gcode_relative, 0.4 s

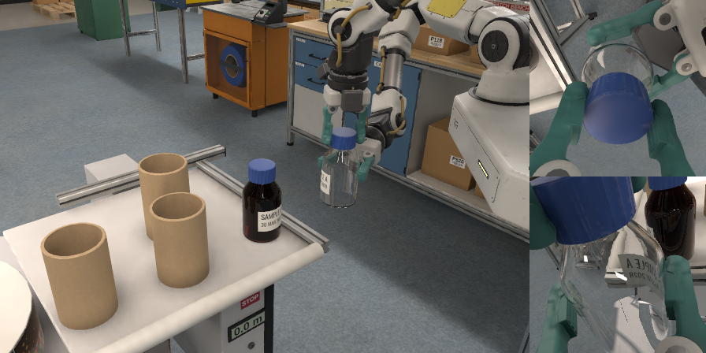R 380 -5 1095, 50 86 -13, 87 -50 0, 68. L 384 1 1163, 0 0 -100, -98 -21 0, 44. Camera 431 834 1516, 10 -88 -47, -99 -12 0

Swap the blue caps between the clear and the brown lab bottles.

T1 G91 G1 X0.0 Y0.0 Z0.0 A0.0 B0.0 C0.0 S55.0
T2 G91 G1 X0.6 Y-0.2 Z-0.3 A0.0 B-0.5 C45.9 S34.7
